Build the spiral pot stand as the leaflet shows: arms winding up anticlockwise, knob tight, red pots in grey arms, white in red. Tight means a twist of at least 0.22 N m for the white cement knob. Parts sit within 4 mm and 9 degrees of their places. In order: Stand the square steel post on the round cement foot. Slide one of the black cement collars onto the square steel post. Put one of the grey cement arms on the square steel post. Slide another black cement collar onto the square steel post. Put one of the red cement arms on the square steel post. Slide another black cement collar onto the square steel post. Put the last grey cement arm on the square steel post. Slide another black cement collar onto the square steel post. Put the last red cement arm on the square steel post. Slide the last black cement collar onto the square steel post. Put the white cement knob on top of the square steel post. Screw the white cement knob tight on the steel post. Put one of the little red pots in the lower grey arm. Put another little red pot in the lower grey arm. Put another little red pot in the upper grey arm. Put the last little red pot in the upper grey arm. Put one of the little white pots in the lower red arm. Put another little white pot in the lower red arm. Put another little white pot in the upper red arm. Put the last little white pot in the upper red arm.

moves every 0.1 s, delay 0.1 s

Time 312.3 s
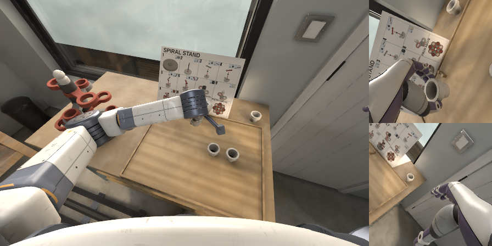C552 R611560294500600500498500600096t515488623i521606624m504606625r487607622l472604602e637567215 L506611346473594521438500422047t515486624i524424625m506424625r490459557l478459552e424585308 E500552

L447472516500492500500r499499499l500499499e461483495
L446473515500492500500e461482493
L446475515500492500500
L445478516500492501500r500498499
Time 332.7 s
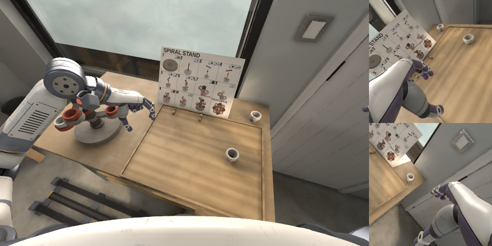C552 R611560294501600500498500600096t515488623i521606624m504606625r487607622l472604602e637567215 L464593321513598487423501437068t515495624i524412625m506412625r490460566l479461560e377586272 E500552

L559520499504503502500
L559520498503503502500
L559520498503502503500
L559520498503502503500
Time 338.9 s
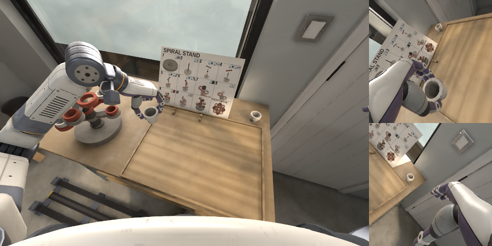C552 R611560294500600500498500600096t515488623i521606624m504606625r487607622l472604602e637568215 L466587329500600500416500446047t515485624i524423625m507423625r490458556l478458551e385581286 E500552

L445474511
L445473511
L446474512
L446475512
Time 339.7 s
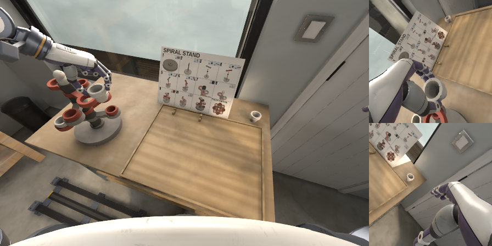C552 R611560294500600500498500600096t515488623i521606624m504606625r487607622l472604602e637568215 L423569338500600500416500446047t515485624i524423625m507423625r490458556l478458551e369568270 E500552

L458503514
L466503512
L479502506
L491501502
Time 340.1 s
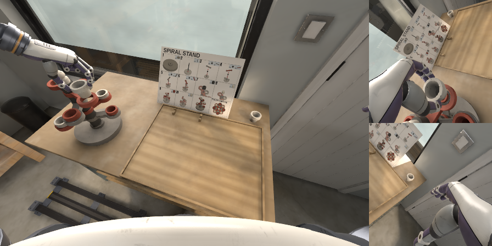C552 R611560294500600500498500600096t515488623i521606624m504606625r487607622l472604602e637568215 L410570342500600499416500446047t515485624i524423625m507423625r490458556l478458551e368568268 E500552

L499500500
hold
hold
hold
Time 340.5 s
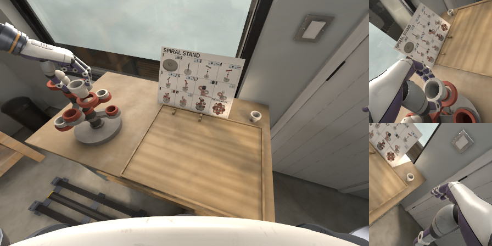C552 R611560294500600500498500600096t515488623i521606624m504606625r487607622l472604602e637567215 L408570342500600500416499446047t515485624i524423625m507423625r490458556l478458551e368567268 E500552

L501507500499500501500
L502514500
L502521500
L500521500
L499519500
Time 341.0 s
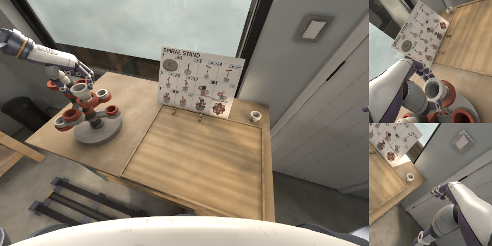C552 R611560294500600500498500600096t515488623i521606624m504606625r487607622l472604602e637567215 L409575342499600498416498446047t515485624i524423625m507423625r490458556l478458551e368569267 E500552

L499515500
L500509500
hold
hold
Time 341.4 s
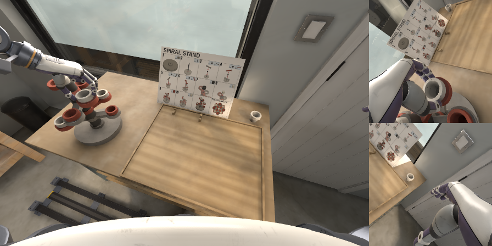C552 R611560294500600500498500600096t515488623i521606624m504606625r487607622l472604602e637567215 L409581342499600498416498446047t515485624i524423625m507423625r490458556l478458551e367570264 E500552

hold
Lt500491499i500504500m500505500
Lt499500500i500501500m500501500
Lt500502500i500498500m500498500
Lt500504500i500496500m500496499
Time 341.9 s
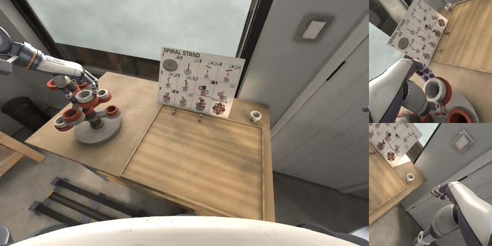C552 R611560294500600500498500600096t515488623i521606624m504606625r487607622l472604602e637567215 L409581342499600499416498446049t515486624i524423625m507422626r490458556l478458551e367570264 E500552

Lt501509500i500489500m500489500r500501502l500501501
Lm500490500r500503503l501503503
Lt500505500m500493500r500501506l500501504
Lm500498500r500501504l500501503
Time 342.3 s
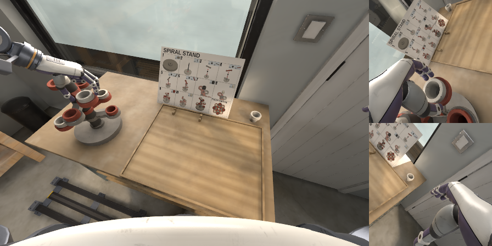C552 R611560294500600500498500600096t515488623i521606624m504606625r487607622l472604602e637568215 L409581342499600499416498446065t515494625i524414626m507413625r490459558l478459552e367570264 E500552

Lr500500503l500499504
Lr500500502l501501504
Lr500500502l501501504
Lr500500502
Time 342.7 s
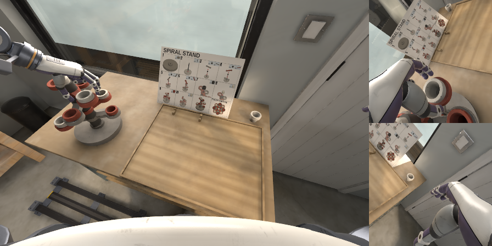C552 R611560294500600500498500600096t515488623i521606624m504606625r487607622l472604602e637568215 L409581342499600499416498446069t515495625i524412625m507411625r490460563l478460558e367570264 E500552

L505498495r500500502
L514494485r500500502
L527491484500499501500
L539489495501497501500
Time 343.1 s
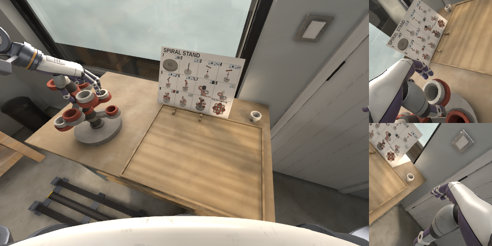C552 R611560294500600500498500600096t515488623i521606624m504606625r487607622l472604602e637567215 L411580340499600499416498446069t515495625i524412625m507411625r490460565l479461559e366570263 E500552

L547495514502496501500
L549504529502495501500
L546519535502495501500
L540532533502495501500
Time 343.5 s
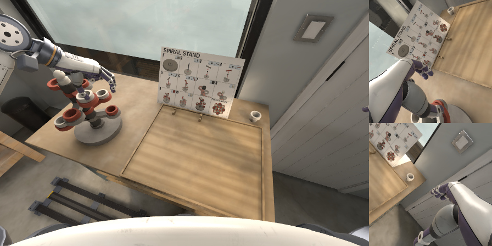C552 R611560294500600500498500600096t515488623i521606624m504606625r487607622l472604602e637567215 L427578343497600500419498442069t515495625i524412625m507411625r490460566l479461559e371572273 E500552

L533538526502496501500
L526535520502496501500
L517524514
L509513507
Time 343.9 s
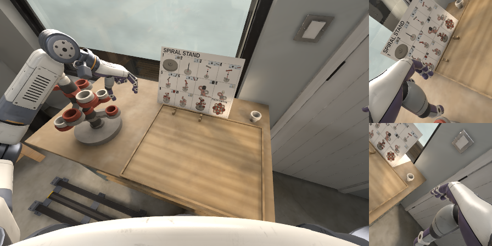C552 R611560294500600500498500600096t515488623i521606624m504606625r487607622l472604602e637567215 L440590354495600502422498437069t515495625i524412625m507411625r490460566l479461559e380579282 E500552

hold
hold
hold
hold
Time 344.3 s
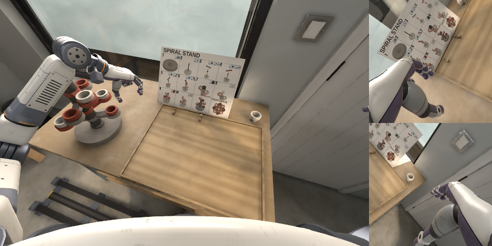C552 R611560294500600500498500600096t515488623i521606624m504606625r487607622l472604602e637567215 L442594356495600503423498436069t515495625i524412625m507411625r490460566l479461559e381581283 E500552

hold
B499496497
B496486488
B491471475
L504498499500500501500 B486456463
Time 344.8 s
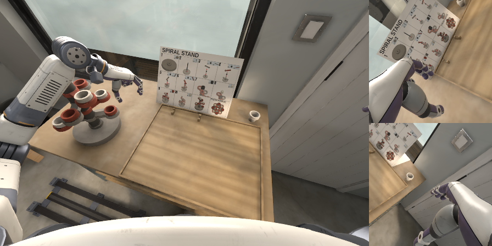C552 R611559294501600500498500600096t515488623i521606624m504606625r487607622l472604602e640567212 L443594356496600502423498437069t515495625i524412625m507411625r490460566l479461559e386581283 E500552

B484446456
B485443453
B488446455
B491455462
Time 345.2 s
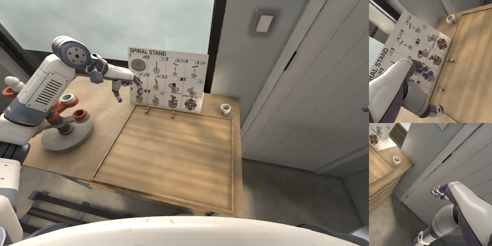C552 R611560294500600500498500600096t515488623i521606624m504606625r487607622l472604602e638568213 L442593356495600502423497437069t515495625i524412625m507411625r490460566l479461559e384581284 E500552

B495469474
B498484487
hold
hold
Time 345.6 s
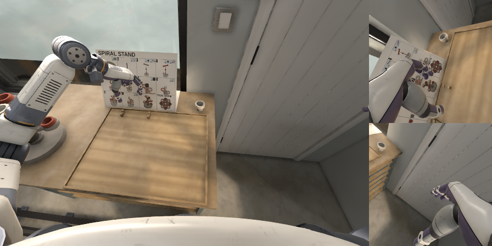C552 R611560294500600500498500600096t515488623i521606624m504606625r487607622l472604602e635568215 L442593356494600502423497436069t515495625i524412625m507411625r490460566l479461559e380580283 E500552

hold
hold
hold
L502500500
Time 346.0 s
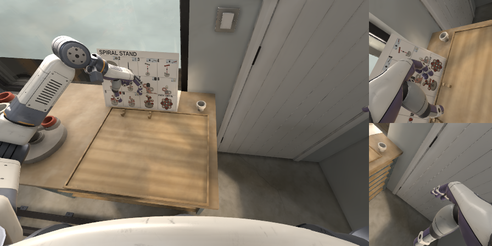C552 R611560294500600500498500600096t515488623i521606624m504606625r487607622l472604602e637567215 L442594356495600503423498436069t515495625i524412625m507411625r490460566l479461559e382580283 E500552

hold
hold
hold
hold
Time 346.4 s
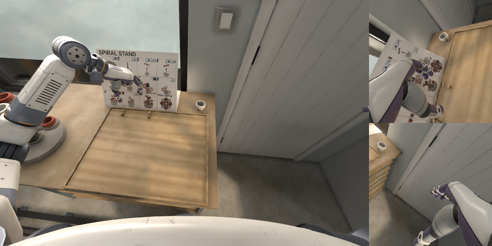C552 R611560294500600500498500600096t515488623i521606624m504606625r487607622l472604602e637567215 L442594356495600503423498436069t515495625i524412625m507411625r490460566l479461559e382581283 E500552

L513504505500499500500
L526509510501498501500
L540515516502496501500
L546517518502495502500
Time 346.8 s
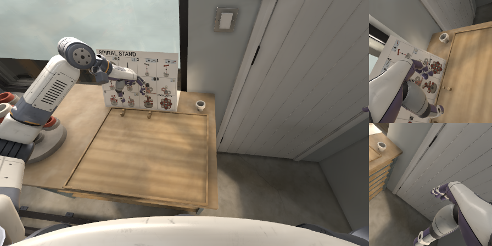C552 R611560294500600500498500600096t515488623i521606624m504606625r487607622l472604602e637568215 L446595358495600503423498436069t515495625i524412625m507411625r490460566l479461559e384582285 E500552

L551519519502495502500
L552519519502495502500
L551519520502495501500
L551519520502495501500
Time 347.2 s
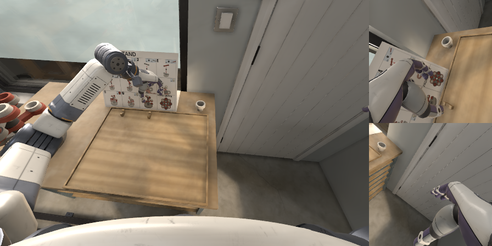C552 R611560294500600500498500600096t515488623i521606624m504606625r487607622l472604602e637567215 L464602365492600504428497431069t515495625i524412625m507411625r490460566l479461559e397585295 E500552

L552519520503495501500
L552518519503495502500
L551518519503495502500
L551518520503495501500
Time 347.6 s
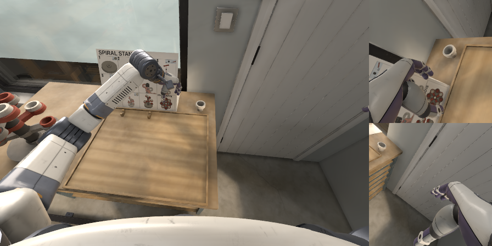C552 R611560294500600500498500600096t515488623i521606624m504606625r487607622l472604602e637567215 L483609373490599506433498426069t515495625i524412625m507411625r490460566l479461559e413588302 E500552

L550519520503495501500
L551519520502495501500
L551519519502495501500
L549518518503496501500
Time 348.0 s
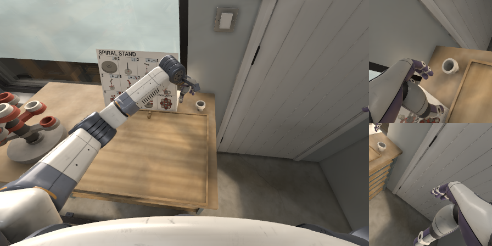C552 R611560294501600500498500600096t515488623i521606624m504606625r487607622l472604602e637567215 L502616381488599508438498422069t515495625i524412625m507411625r490460566l479461559e432588308 E500552

L541516516503496501500e544490505
L531511512502497501500e533487504
L517506508e518490503
hold
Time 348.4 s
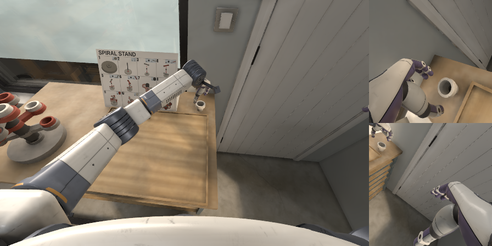C552 R611560294500600500498500600096t515488623i521606624m504606625r487607622l472604602e636568215 L518622388485598509442499419069t515495625i524412625m507411625r490460566l479461559e448584310 E500552

L500501501
hold
hold
L500510500e497500500
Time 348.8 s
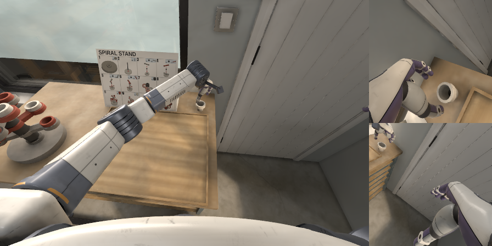C552 R611560294500600500498500600096t515488623i521606624m504606625r487607622l472604602e637567215 L520623388485598510442499418069t515495625i524412625m507411625r490460566l479461559e451583311 E500552

L499519500e496499501
L498527500e495500500
L498526500e496500500
L499524500e498502498
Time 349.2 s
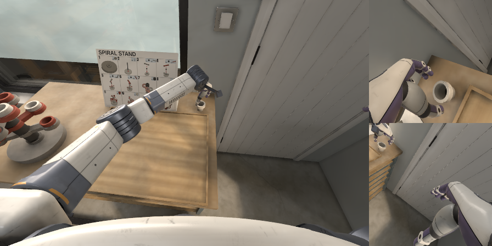C552 R611560294500600500498500600096t515488623i521606624m504606625r487607622l472604602e637567215 L520628388485598510442499418069t515495625i524412625m507411625r490460566l479461559e449583311 E500552

L500518500
L500511500
hold
hold
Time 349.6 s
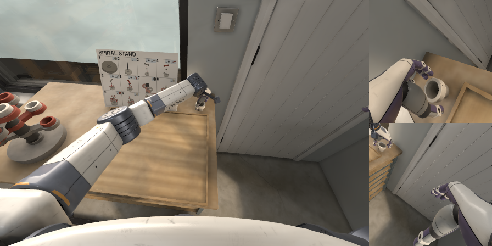C552 R611560294500600500498500600096t515488623i521606624m504606625r487607622l472604602e637568215 L520636388485598510442499418069t515495625i524412625m507411625r490460566l479461559e450584310 E500552

hold
hold
Lt500496500i500505500m500505500
hold
Lt500496500i500505500m500505500
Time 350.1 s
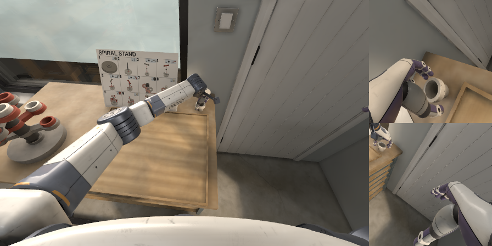C552 R611560294500600500498500600096t515488623i521606624m504606625r487607622l472604602e637568215 L519636388485598510442499418063t515493625i524415625m507415625r490460566l479461559e450584310 E500552

Lt500496500i500505500m500505500
Lt500496500i500505500m500505500
Lt500496500i500505500m500505500
Lt500496500i500505500m500505500
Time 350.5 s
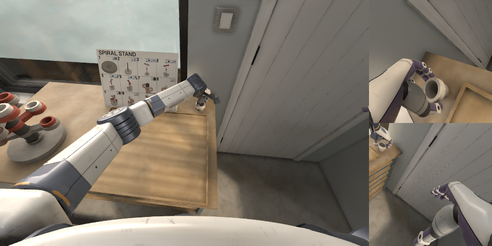C552 R611560294500600500498500600096t515488623i521606624m504606625r487607622l472604602e637568215 L519636388485598510442499418054t515489625i524420625m507420625r490460566l479461559e450584310 E500552

Lt500496500i500505500m500505500
Lt500501500i499500500m500505500
Lt500497500i499501500m500501500
Lt501489499i499504500m500503499r500499498l500499498
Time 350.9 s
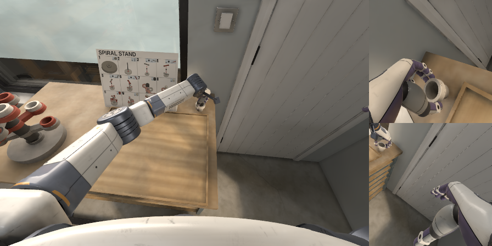C552 R611560294500600500498500600096t515488623i521606624m504606625r487607622l472604602e637568215 L519636388485598510442499418050t515488625i524423626m507424626r490460566l479461559e450584310 E500552

Lt501482498i499508499m500506498r500500497l501500497
L499492500t501482497i500509498m499508497
L496478499501499500500t501481497i499511498m499510497r500500497l501500498
L483467498501496500500r500500497l500500498
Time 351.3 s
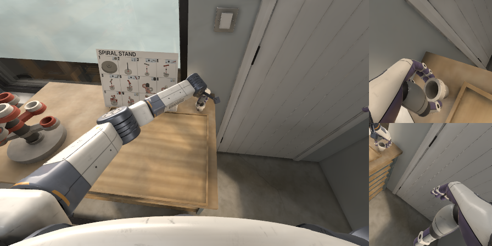C552 R611560294500600500498500600096t515488623i521606624m504606625r487607622l472604602e637568215 L519635388485598509442499418047t515486624i524423625m506424625r490460563l479461557e449584310 E500552

L464467495500492500500m500509498l500500498
L448473493500489500500r500500497l500500498
L441476492500487500500e448497497
L440477491500487500500r500499497l500499498e449495495
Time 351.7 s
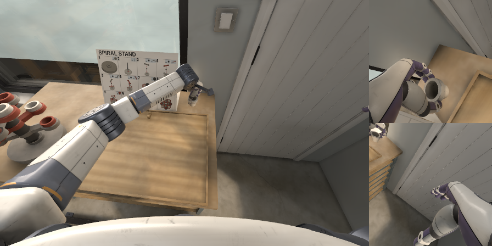C552 R611560294500600500498500600096t515488623i521606624m504606625r487607622l472604602e637568215 L505623386485598509451501413047t515486624i523424625m506424625r490460560l479461554e437582311 E500552

L440476492499487500500
L441477491499487500500
L441477492499487500500t500481497r499499499l500499499
L440477491499487500500
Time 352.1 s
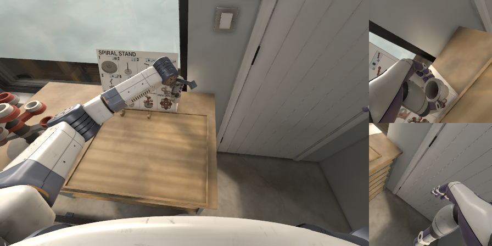C552 R611560294500600500498500600096t515488623i521606624m504606625r487607622l472604602e637568215 L483614382484598506467501406047t515486624i523424625m506424625r490459557l479460552e419581308 E500552

L440477492499487500500
L441477492500487501500r500499499l500499499e462488486
L441477492500487501500e464487485
L440476492500487500500e464486483
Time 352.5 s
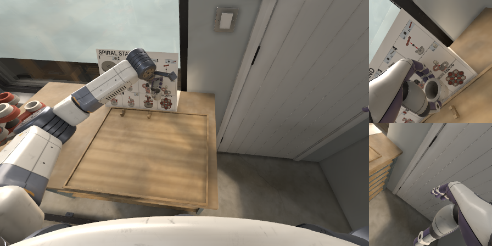C552 R611560294500600500498500600096t515488623i521606624m504606625r487607622l472604602e637567215 L461606379483598503483500401047t514486624i523424625m506424625r490458556l478458551e404578303 E500552

L440477491499486500500
L440478491499486500500
L441478492499487500500
L440479492500487500500
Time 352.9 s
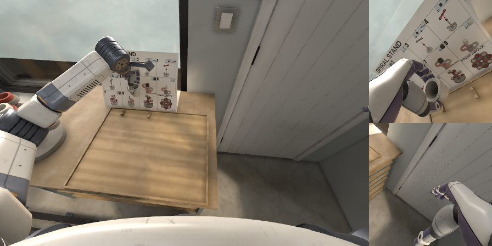C552 R611560294500600500498500600096t515488623i521606624m504606625r487607622l472604602e637568215 L438597375483599500501500400047t514486624i523424625m506424625r490458556l478458551e391573295 E500552

L440480492500487501500
L439481491500487501500e474485478
L439482491499487500500
L438483491500486500500
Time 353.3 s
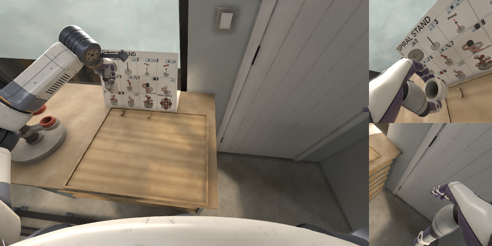C552 R611560294500600500498500600096t515488623i521606624m504606625r487607622l472604602e637567215 L412589371483598497520500402047t514486624i523424625m506424625r490458556l478458551e378567285 E500552

L439485491500486500500
L439486491500486501500
L438487491500487501500
L437487491500487500500
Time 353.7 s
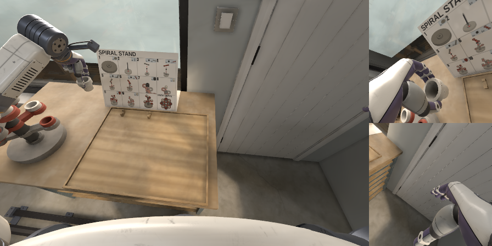C552 R611560294500600500498500600096t515488623i521606624m504606625r487607622l472604602e637567215 L392584367484598494535500406047t514486624i523424625m506424625r490458556l478458551e373565279 E500552

L437487491500486500500
L438488492500486500500e490488486
L438488492500486501500
L437487491500486501500
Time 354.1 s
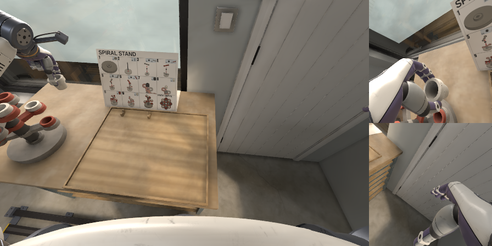C552 R611560294500600500498500600096t515488623i521606624m504606625r487607622l472604602e637567215 L365579363485598490553500415047t514486624i523424625m506424625r490458556l478458551e368560271 E500552

L438487491500486500500
L438487491500487500500
L438488491500487500500
L438488491500487501500
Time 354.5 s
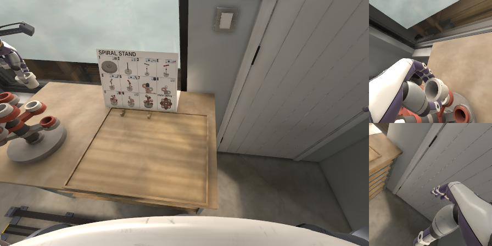C552 R611560294500600500498500600096t515488623i521606624m504606625r487607622l472604602e637567215 L342574359488599488567499426047t514486624i523424625m506424625r490458556l478458551e367557270 E500552

L438488491500486501500t502481497r500499500
L440489489500487501500
L443491484500489501500
L449494476500492501500
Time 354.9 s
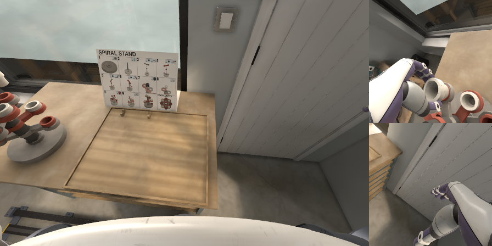C552 R611560294500600500498500600096t515488623i521606624m504606625r487607622l472604602e637567215 L321571355490598486578499437047t515486624i523424625m506424625r490457556l478458551e368554273 E500552

L456498468501495501500
L464501464e485497473
L472503466500499501500
L481503475
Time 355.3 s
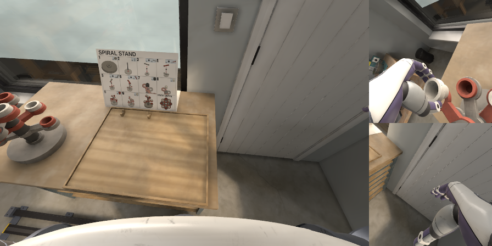C552 R611560294500600500498500600096t515488623i521606624m504606625r487607622l472604602e637568215 L306570343490599486582500442047t515486624i523424625m506424625r490457556l478458551e366552269 E500552

L491502487
hold
hold
hold
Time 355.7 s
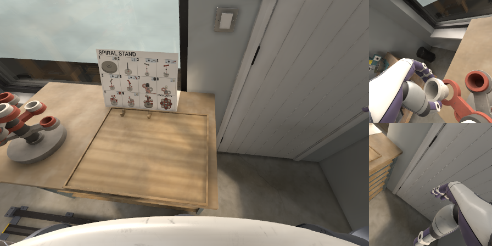C552 R611560294500600500498500600096t515488623i521606624m504606625r487607622l472604602e637568215 L302571338490598485582500442047t515486624i523424625m506424625r490457556l478458551e364552263 E500552

L500506500
L499513500500500499500
L499519500
L499520500
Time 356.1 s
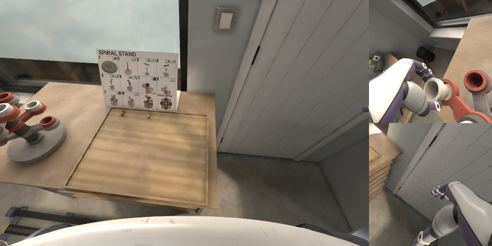C552 R611560294500600500498500600096t515488623i521606624m504606625r487607622l472604602e637568215 L302574338490598485582499442047t515486624i523424625m506424625r490457556l478458551e364553263 E500552

L500519500
L500515500
L501509500
hold
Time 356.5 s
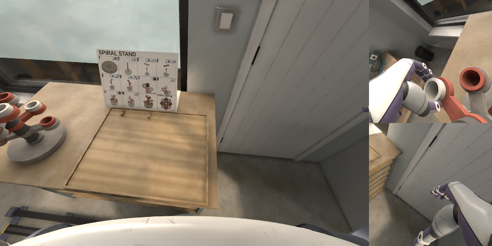C552 R611560294500600500498500600096t515488623i521606624m504606625r487607622l472604602e637568215 L302581338491598485582499442047t515486624i523424625m506424625r490457556l478458551e363555260 E500552

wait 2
L500500500t500490499i500505499m500504499
Lt500499500i500501500m500501500
Lt500502500i500498500m500498500
L500499500t500504500i500496500m500496500
